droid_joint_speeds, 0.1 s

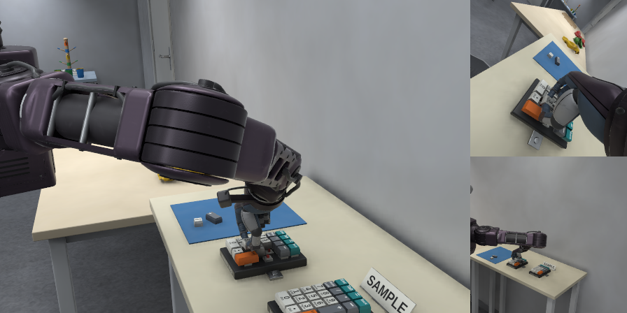R joints 99 74 -122 116 112 -40 -52, 390 -216 36, 0 0 -100, 25 97 0, 7, tips 15 26 91, 15 52 92, 5 38 53, -9 36 47, -18 35 43. Torso joints 668. Base. Camera -20 -859 428, 50 82 -29, 85 -53 -4

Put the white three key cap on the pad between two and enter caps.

[-0.03, 0.01, -0.03, 0.02, -0.09, 0.09, 0.11, 1.00, -0.009, -0.010, 0.000, 0.000, 0.010, 0.002, 0.000, 0.000, 0.011, 0.000, 0.000, 0.000, 0.000, 0.000, 0.000, 0.000, 0.000, 0.000, 0.00]
